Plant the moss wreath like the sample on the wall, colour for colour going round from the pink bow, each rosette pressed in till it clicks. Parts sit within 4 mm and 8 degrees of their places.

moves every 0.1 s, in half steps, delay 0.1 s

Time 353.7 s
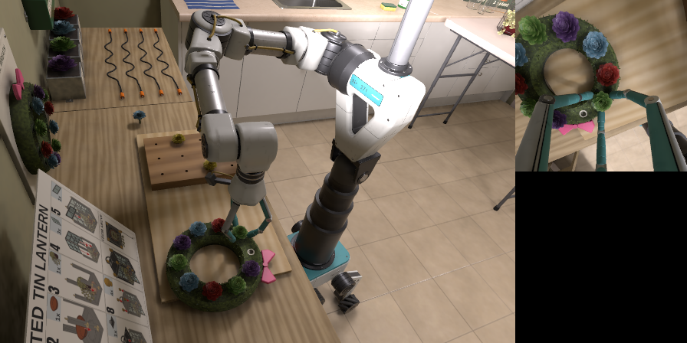C544 R515676382500600500559501580036t500476699i521513699m479513699e484589464

R502482501i501501500m499500500
R501468504t500499500i501501500m499501500
R487448522500504500500t500499499i502501499m499501499
R471438545500508500500t500498500i502501500m499501500
R447452572500512500500t500493500i506503500m495503500
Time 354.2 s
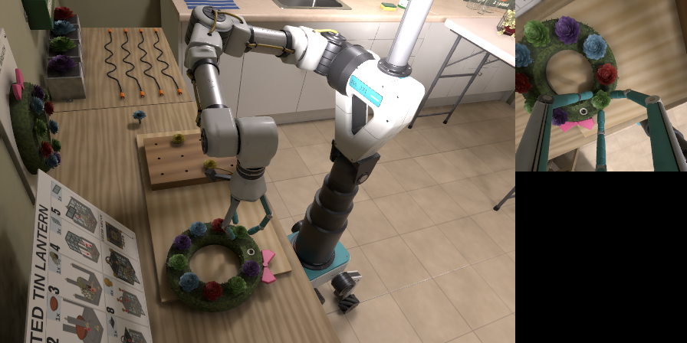C544 R514672383500600500560500580041t500474699i523514699m477513699e484586465

R431470593500512500500t500493501m495503501
R424488603500514500500i505502500
R421496608502514499500m498501500
R421498608502514499500t500499500
R421498608502514499500e490504620
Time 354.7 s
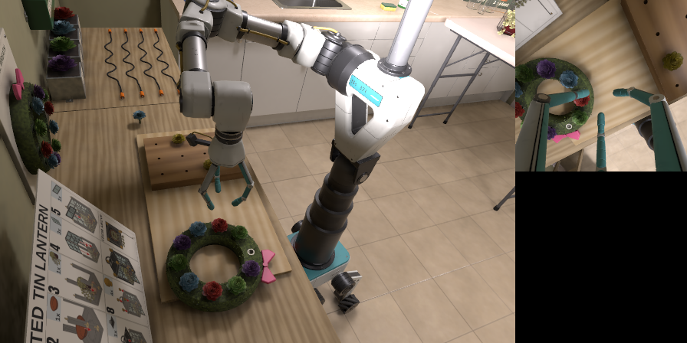C544 R500666401500600499567501574054t500466699i529517699m471517700e479584487

R420498606500514500500
R420498606501514502500
R421500608502514501500
R419498608502514501500
R421498608502514499500
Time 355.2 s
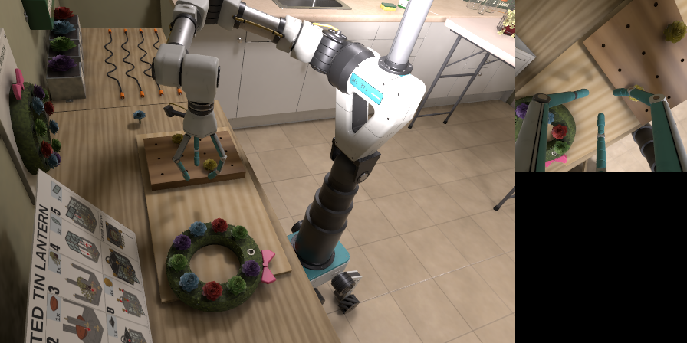C544 R482666424500600499574501567055t500466699i530517699m471517699e478585513

R421498608500514500500
R421498608500514500500
R421498608501514502500
R420498606502514501500e530512583
R420498606502514501500e530512573
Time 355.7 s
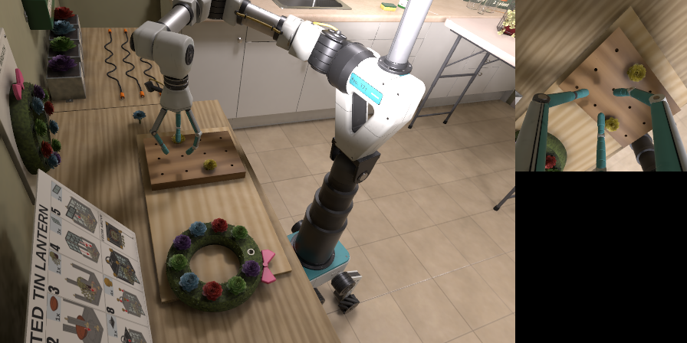C544 R465666447500600499581500559055t500466699i530517699m471517699e482590535

R420498606502514499500e531512568
R421496608500514500500e531512564
R421498608500514500500e527518557
R421498608501514502500e528516551
R420504606502514501500
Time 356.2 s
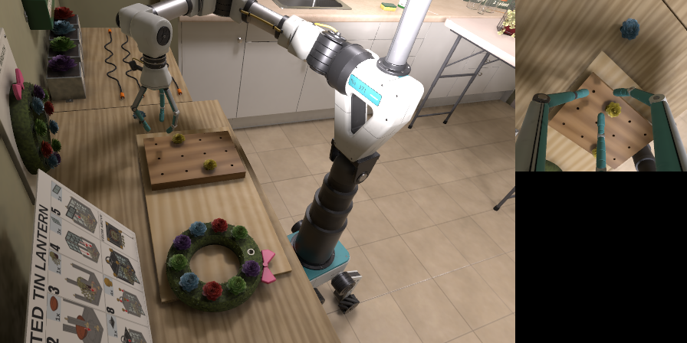C544 R447666470501600499586500550055t500466699i530517699m471517699e489592549

R420508606502514501500
R425512600501512502500
R433516590501512502500
R447522574501510502500
R461526556502508501500
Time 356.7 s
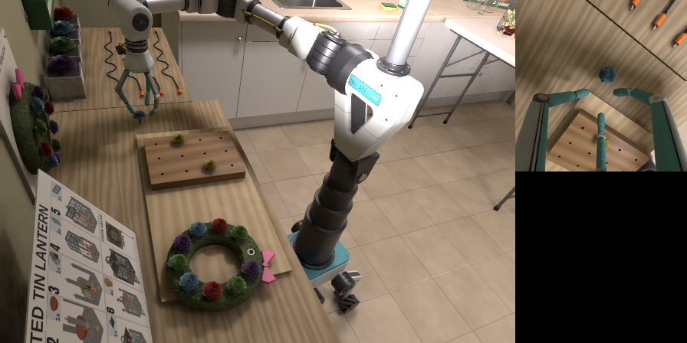C544 R430668492500600499591500542056t500466699i530517699m471517699e493595556

R476526535
R488520518
R497512505
hold
R504500499
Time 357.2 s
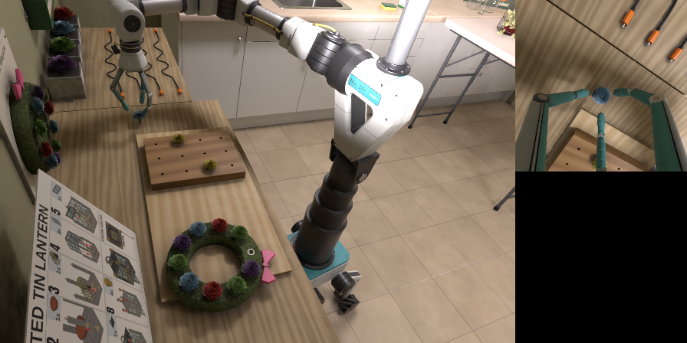C544 R424673500500600500592500539056t500466699i530517699m471517699e493597557

hold
hold
R504512499
R504526499
R504536499
R504534499498500501500t500503500i498499500m502499500
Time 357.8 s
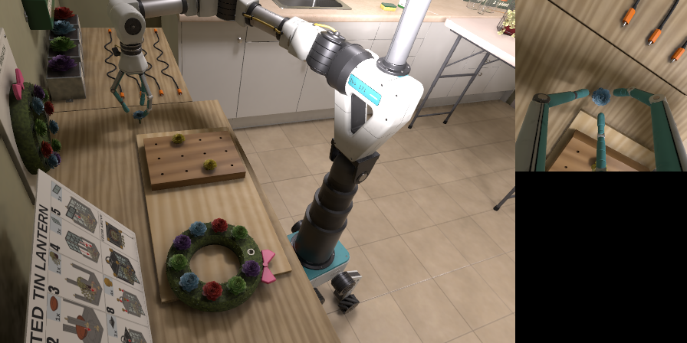C544 R424676500500600501592500539056t500466699i530517699m471517699e493598557

R504524499t500508500i493496500m507496500e498504499
R504512499t500512500i490495500m510494500
Rt500512500i490495500m510494500
R502500499t500510500i490495500m509495500
R502500499t500503498i495496498m506497498
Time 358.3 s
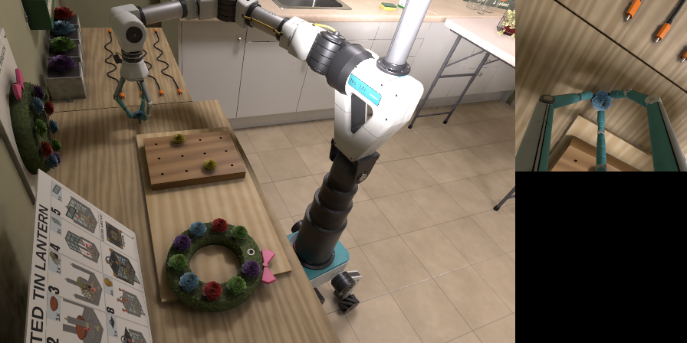C544 R425681500500600500592500539039t500475700i523514699m478513700e493599557

Rt500508496i488492495m512492495
Rt500512495i483489493m518489493
Rt500513496i483491494m517490494
Ri484491495
hold
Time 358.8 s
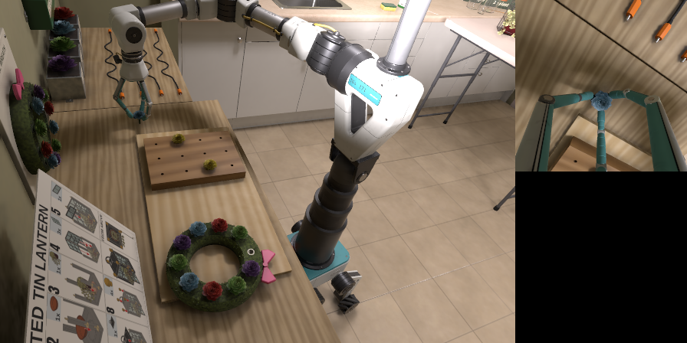C544 R424681500500600500592500539036t500476698i521512699m479512699e493599557

R504490499t500512497
R505474497
R511448487
R524420473
R541408450500502500500
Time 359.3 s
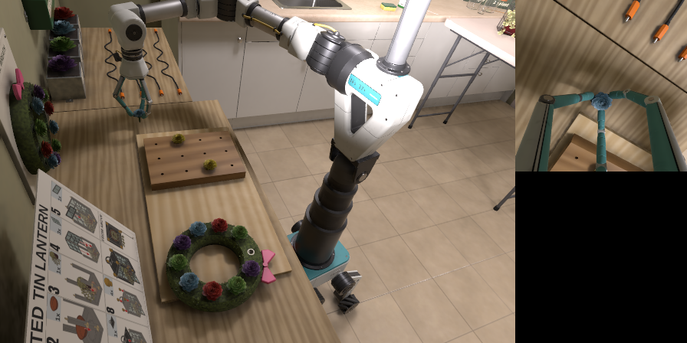C544 R425678500500600500592500539034t500477698i521513699m481512698e493598557

R557412427i484490495m514492496
R571428409
R580448396502502499500e484474469
R587464390e480478464
R590478387500504500500e479478460
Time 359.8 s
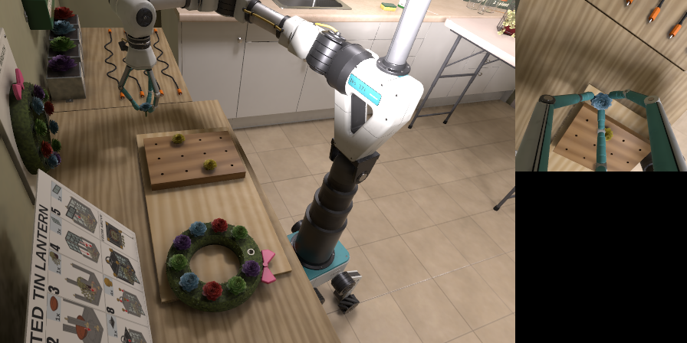C544 R436662485499600500593501538033t500477698i521512699m481511699e492593554

R590488387e475484451
R588494386499504498500i485489495m513492495e473482445
R590496385
R590498385499502498500
R590496387
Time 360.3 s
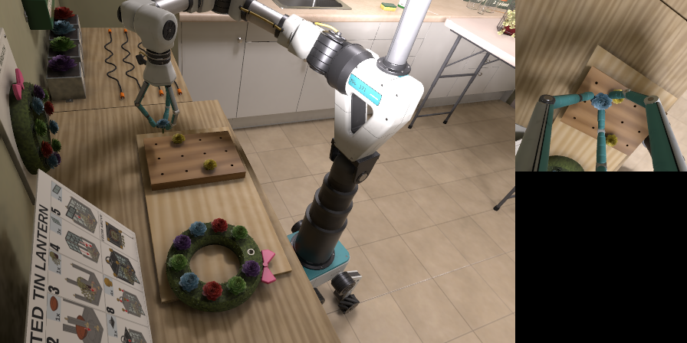C544 R454660461500600500594500535033t500477698i521512699m482511698e486588543

R590498387
R590498387500502500500e475482412
R588498386t500509498i488491496m509493497e477480407
R590498385500504500500t500507499i490492497m507495498e482478399
R590498387e486482398
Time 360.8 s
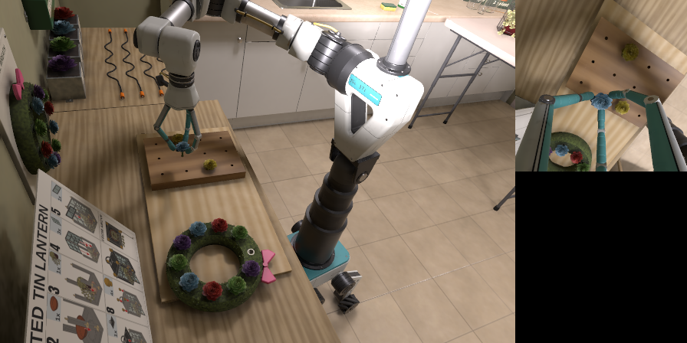C544 R472660437500600501594500534033t500477698i521512699m482511698e480584524

R590498387i490493497
R588498386498502499500
R590498385
R590498385498502501500
R590498387498502501500
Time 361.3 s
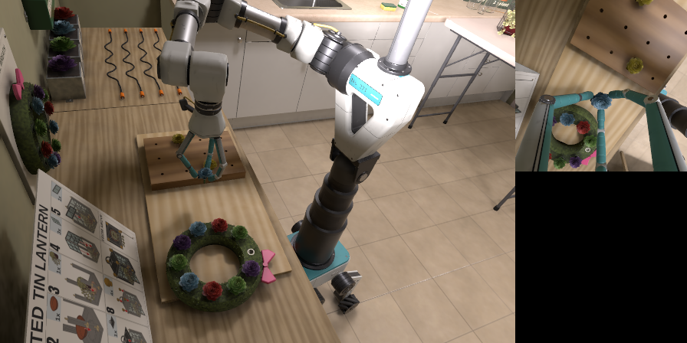C544 R491660413500600500595500533034t500476699i521511699m481511699e478580500

R590498387500502500500e522490380
R588498388e530492378
R588496386500504500500e537492381
R587500390
R582504396
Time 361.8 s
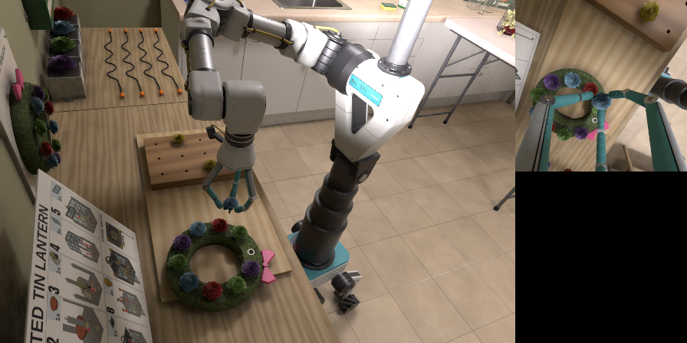C544 R509659388500600501595500531034t500476699i521511699m481511699e484578472

R570516413498502501500
R550532437
R532540463
R514536484m506495498
R507524494
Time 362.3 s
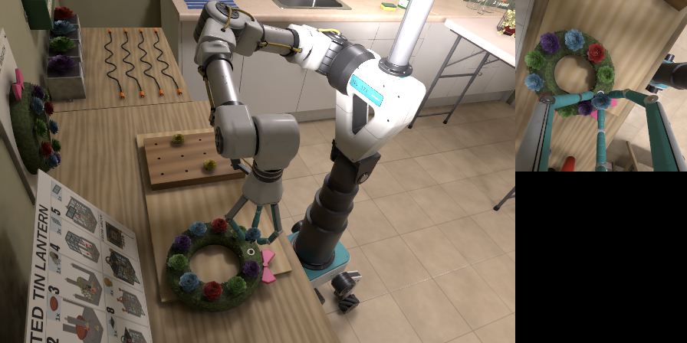C544 R522664371500600501596500530034t500476699i521511699m481511699e491581454

hold
hold
hold
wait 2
R502500499
R502500501
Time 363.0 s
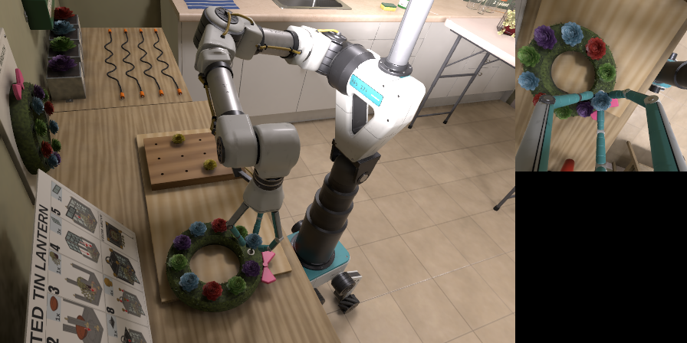C544 R523667371500600500596500530036t500475699i522512699m478511699e491582453

hold
Ri490491496m510494497
hold
hold
R504504499t500510497i488492496m511493496
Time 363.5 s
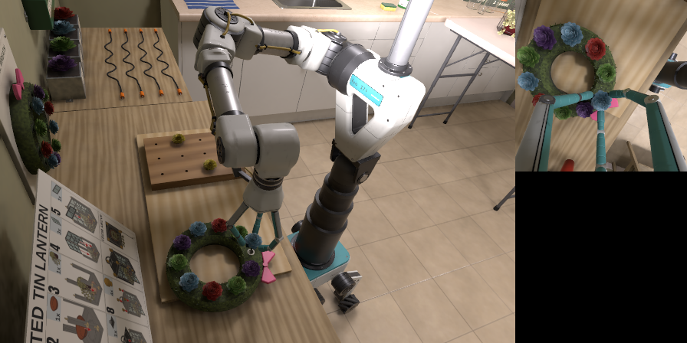C544 R522668371500600500596500530037t500475699i522512699m478512699e491583453

R504510499
R504520499
R504524499m511493497
R502528499m512493497
R502528499m512493496
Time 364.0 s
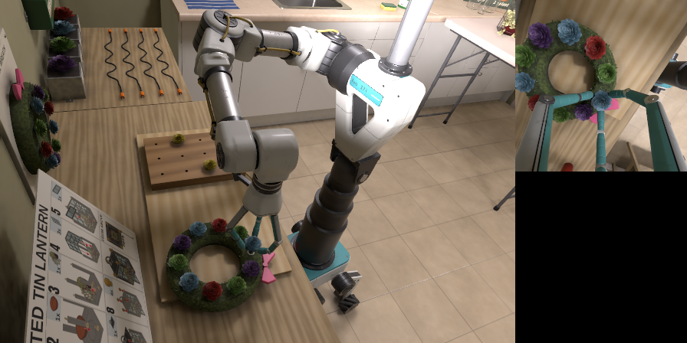C544 R523671371500600500596500530037t500475699i522512699m478512699e491584453

R502526499t500511497i487491496m513492496
R504524501
R504520501i486491495m514492496
R502516501
R502516501t501513497i484490495m516490495
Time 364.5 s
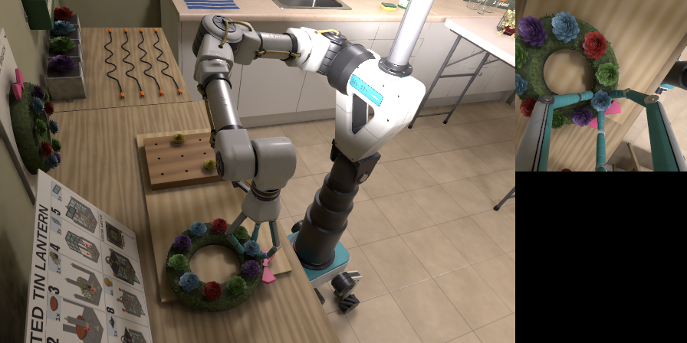C544 R523676371500600500596500530037t500475699i522511698m478512699e491587452

hold
hold
R502504501t500510498i488493497m512493497
R502496501t500503499i496498499m504498499
R502486501t500499500i501500500m499500500
R502470501t500499500i501500500m499501500
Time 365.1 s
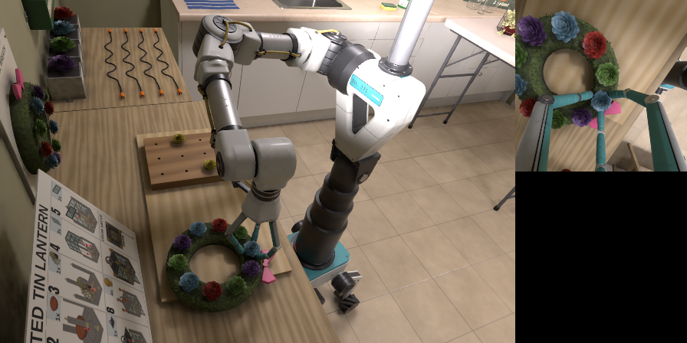C544 R523676371500600500596500530038t500474699i522512698m478512699e491587452

R502440501t500498500i502501500m499501500
R503412503t500498500i502501500m499501500
R502394516t500494500i505504500m495503500
R500390531t500494500i505504500m494504500
R500396546i504503501
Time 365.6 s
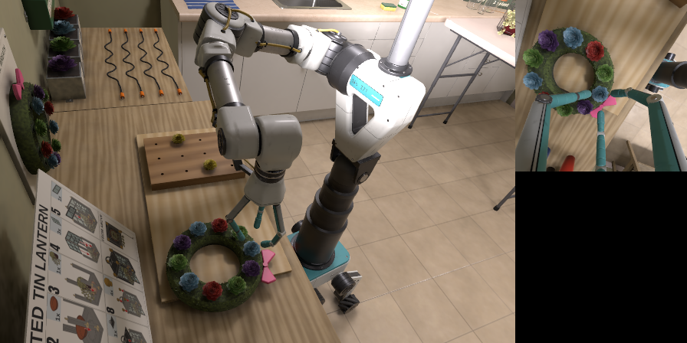C544 R523661372500600500596500530048t500469699i526514699m474515699e491581454

R500412554i502502501
R499430552
R500446546
R500462533e496476532
R502476522
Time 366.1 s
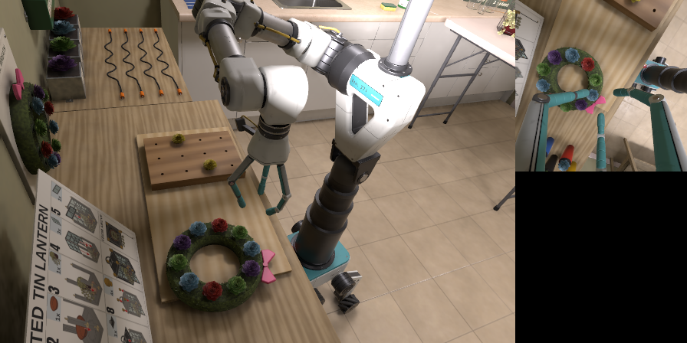C544 R522645383500600500596500530055t500466699i530517699m470517699e489571465

hold
R503494503
hold
hold
hold
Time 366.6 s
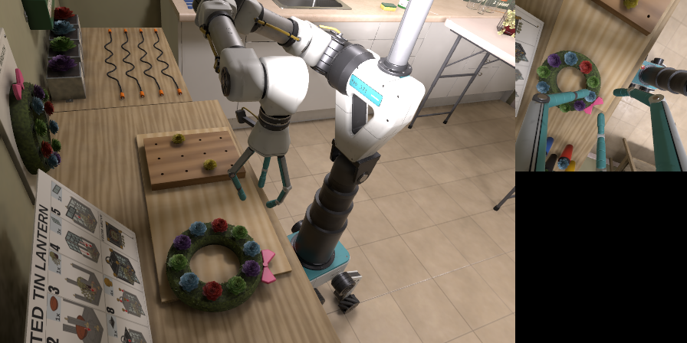C544 R522643385500600500596500530055t500466699i530517699m470517699e489569467

hold
hold
hold
hold
hold
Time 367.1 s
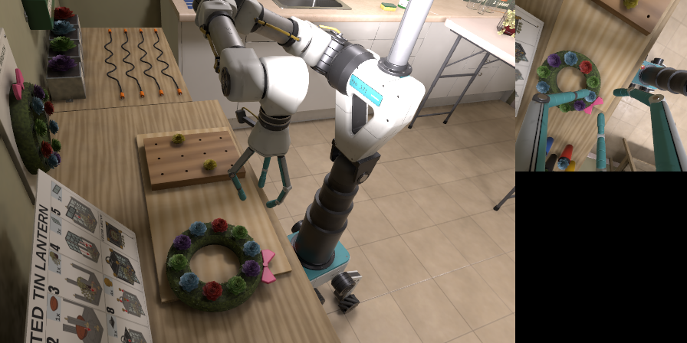C544 R522643385500600500596500530055t500466699i530517699m470517699e489569467

done
